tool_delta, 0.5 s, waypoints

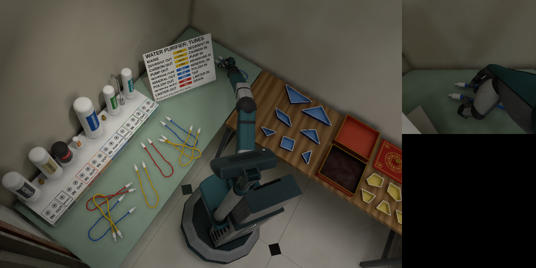R 309 1546 1306, -55 68 49, 68 2 73, 15, tips 18 26 107, 17 68 107, 6 44 75. Base. Camera 1580, 10 89 45, 99 -11 0

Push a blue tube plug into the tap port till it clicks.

R505502520501498496497t500502500i500498501m500500500 B500500500
